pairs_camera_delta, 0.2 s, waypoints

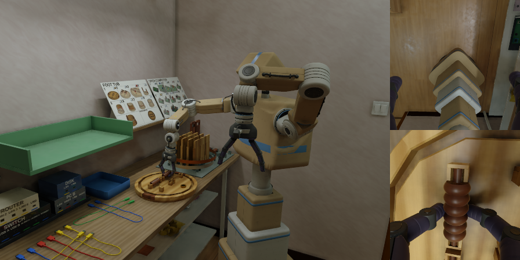R -170 262 1697, -17 93 31, 88 29 -38, 22, tips 0 -19 146, 0 20 146. L 158 117 976, -3 97 24, -92 -11 37, 126, tips 0 75 146, 0 -74 147. Base. Camera 716, 2 -97 -24

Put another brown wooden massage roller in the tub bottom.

R: position x=+0 y=+3 z=+1 rotation rx=+0.0 ry=+0.0 rz=+0.1 grip=-15 thumb thumb_x=+0 thumb_y=+14 thumb_z=-5 index index_x=+0 index_y=-22 index_z=-8 | L: position x=+0 y=+0 z=+0 | base forward=+0 left=+0 turn_left=+0.0
